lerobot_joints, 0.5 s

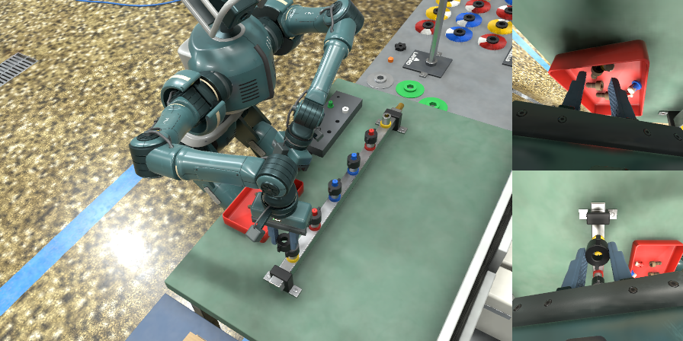R joints 133 56 -124 72 -70 100 -92, 486 -441 154, 0 0 -100, -97 -22 0, 31. L joints 117 -14 -110 79 -36 51 -48, 325 -230 42, -24 -40 -88, 87 -49 -1, 34. Torso joints 248. Base. Camera 820 -873 986, -44 50 -74, 82 56 -11
{"right_j1.pos": 133.3, "right_j2.pos": 56.2, "right_j3.pos": -124.1, "right_j4.pos": 72.1, "right_j5.pos": -69.6, "right_j6.pos": 100.3, "right_j7.pos": -92.2, "right_grip.pos": 29, "left_j1.pos": 116.7, "left_j2.pos": -13.6, "left_j3.pos": -110.2, "left_j4.pos": 78.6, "left_j5.pos": -35.7, "left_j6.pos": 51.2, "left_j7.pos": -47.7, "left_grip.pos": 31, "t1.pos": 247.8, "forward.pos": 0.0, "left.pos": 0.0, "turn_left.pos": 0.0}

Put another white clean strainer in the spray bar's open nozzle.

{"right_j1.pos": 133.2, "right_j2.pos": 56.2, "right_j3.pos": -124.1, "right_j4.pos": 72.2, "right_j5.pos": -69.6, "right_j6.pos": 100.2, "right_j7.pos": -92.1, "right_grip.pos": 0, "left_j1.pos": 120.6, "left_j2.pos": -13.4, "left_j3.pos": -106.4, "left_j4.pos": 74.5, "left_j5.pos": -33.7, "left_j6.pos": 63.2, "left_j7.pos": -54.7, "left_grip.pos": 31, "t1.pos": 248.3, "forward.pos": 0.0, "left.pos": 0.0, "turn_left.pos": 0.0}
